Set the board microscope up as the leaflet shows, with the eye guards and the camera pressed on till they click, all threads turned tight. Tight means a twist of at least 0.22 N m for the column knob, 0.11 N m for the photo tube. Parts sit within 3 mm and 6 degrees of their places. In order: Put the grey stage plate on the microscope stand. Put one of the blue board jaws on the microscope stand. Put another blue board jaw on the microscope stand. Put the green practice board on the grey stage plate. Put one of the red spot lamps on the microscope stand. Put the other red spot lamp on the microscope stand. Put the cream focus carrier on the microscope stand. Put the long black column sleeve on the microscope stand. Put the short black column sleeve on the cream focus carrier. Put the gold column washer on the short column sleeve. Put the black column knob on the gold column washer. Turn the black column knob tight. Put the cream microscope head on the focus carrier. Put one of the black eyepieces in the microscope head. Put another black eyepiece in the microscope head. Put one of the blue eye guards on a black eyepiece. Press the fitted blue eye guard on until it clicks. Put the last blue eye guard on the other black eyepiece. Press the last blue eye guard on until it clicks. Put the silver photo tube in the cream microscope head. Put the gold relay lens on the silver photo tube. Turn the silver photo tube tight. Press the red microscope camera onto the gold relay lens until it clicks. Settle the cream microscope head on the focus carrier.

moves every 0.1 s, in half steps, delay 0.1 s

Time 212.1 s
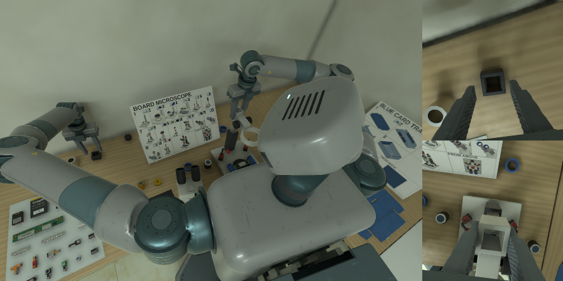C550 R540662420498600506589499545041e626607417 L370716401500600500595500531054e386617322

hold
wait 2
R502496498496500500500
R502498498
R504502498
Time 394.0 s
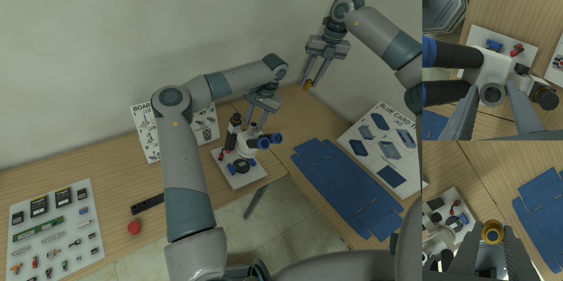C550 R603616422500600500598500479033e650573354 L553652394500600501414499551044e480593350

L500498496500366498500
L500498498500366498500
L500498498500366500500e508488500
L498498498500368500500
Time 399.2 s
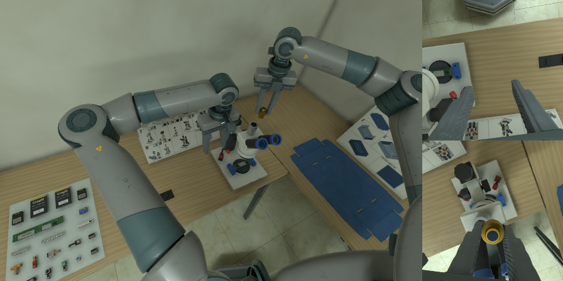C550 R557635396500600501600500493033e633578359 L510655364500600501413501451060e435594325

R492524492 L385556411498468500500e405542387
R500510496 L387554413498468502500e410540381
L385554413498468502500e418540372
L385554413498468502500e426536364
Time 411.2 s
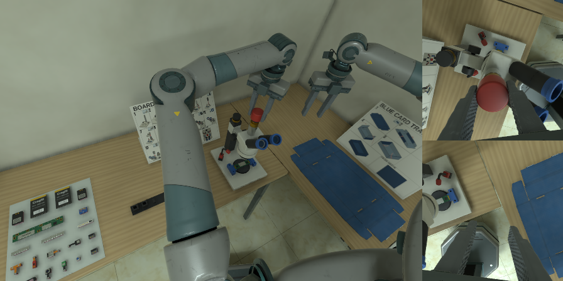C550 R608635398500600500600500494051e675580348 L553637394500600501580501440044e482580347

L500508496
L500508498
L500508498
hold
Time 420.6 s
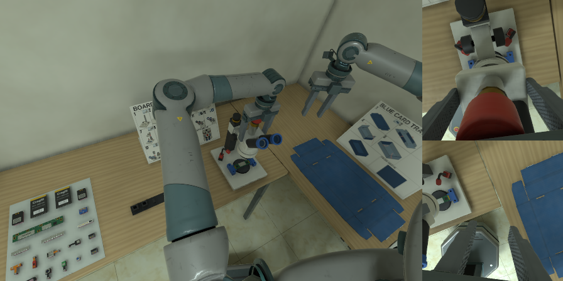C550 R608634398500600500600500494051e675580348 L555664392500600500592500538104e481588349

L498498498500500500490
L498498498500498500490
L498498498500494500500
L498498498500492500500
L498498498500490500500
L498498498500490500500
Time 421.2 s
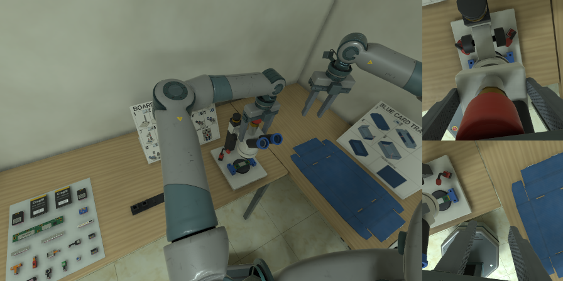C550 R608634398500600500600500494051e675580348 L555664392500600500591500541104e481588349

L498498498500490500500
hold
hold
hold
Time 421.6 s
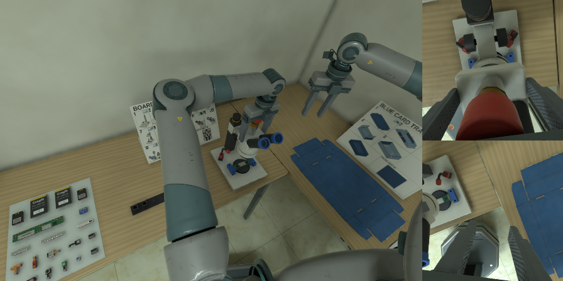C550 R608634398500600500600500494051e675580348 L555664392500600500589500545104e481588349

hold
L498498498500502500500
hold
hold
L498498498500504500500
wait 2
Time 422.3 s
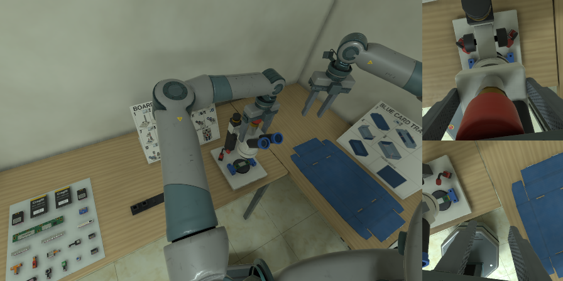C550 R608634398500600500600500494051e675580348 L555664392500600500590500544104e481588349

hold
L498498498500500500516
hold
hold
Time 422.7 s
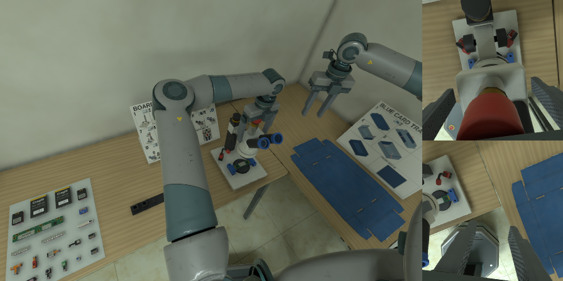C550 R608634398500600500600500494051e675580348 L554664392500600500590500544120e481588349

hold
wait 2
L498480496
L498462496e506478496
L498432496
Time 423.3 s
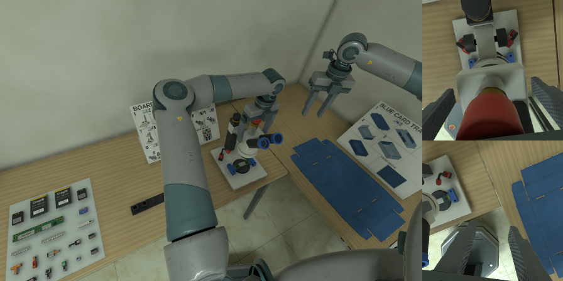C550 R608635398500600500600500494051e675580348 L554663392500600500590500544120e481588349

L500410496
L500384496
L498368498
L498358496e521430481
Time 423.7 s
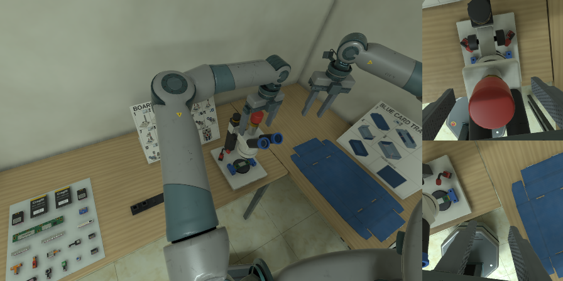C550 R608634398500600500600500494051e675580348 L554650392500600500590500544120e481580347

L498356496e525428479
L500360496e529432479
L500370496e531442481
L500394496
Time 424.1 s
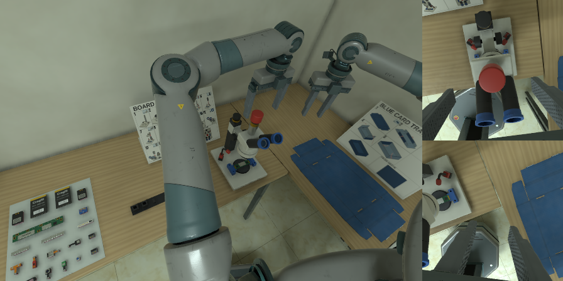C550 R608634398500600500600500494051e675580348 L554623392500600500590500544120e486565342

L498420496
L498454498
L498478498
hold
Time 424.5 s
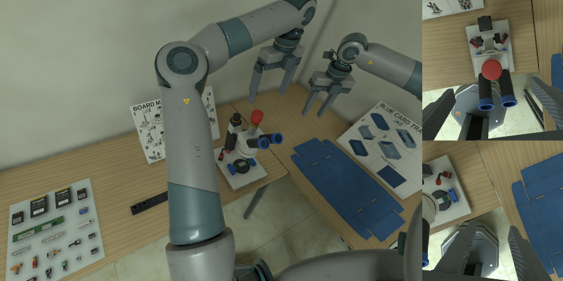C550 R608634398500600500600500494051e675580348 L555611392500600500590500544120e488561341

hold
hold
hold
hold
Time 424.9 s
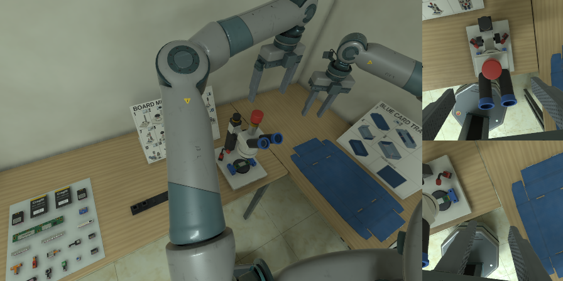C550 R608635398500600500600500494051e675580348 L555610392500600500590500544120e488561341

hold
hold
hold
hold
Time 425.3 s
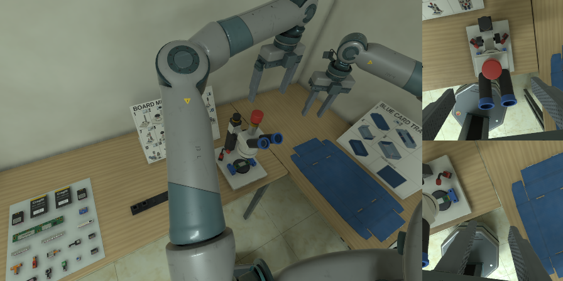C550 R608635398500600500600500494051e675580348 L555610392500600500590500544120e488561341

done
